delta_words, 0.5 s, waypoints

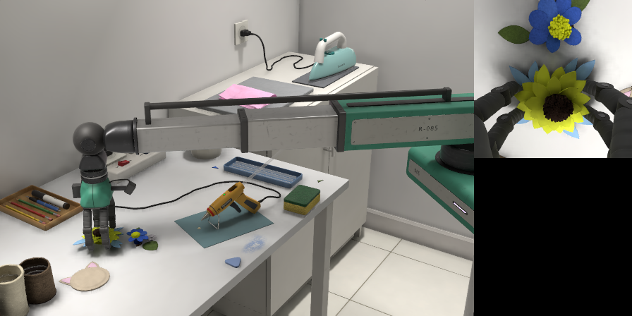R -331 793 1283, 0 100 0, 4 0 -100, 73, tips 18 -49 147, 18 41 147, -18 43 147, -18 -44 147. Camera 1555, -1 42 91, 100 2 0

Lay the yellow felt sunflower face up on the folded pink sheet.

R up 126 close 2t500499500i500498500m500497500r500504500
